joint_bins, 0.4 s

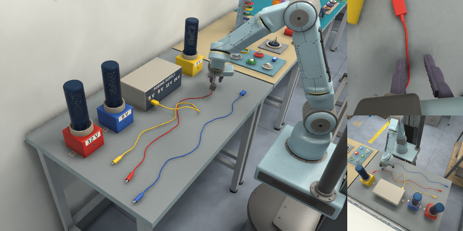R joints -20 19 -11 119 -44 41 76, 517 17 40, 26 -33 -91, -77 -63 1, 29. Torso joints 320. Camera -22 1079 773, 45 -64 -63, -81 -59 3

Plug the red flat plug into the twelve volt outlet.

143 132 125 102 129 137 99 102 128
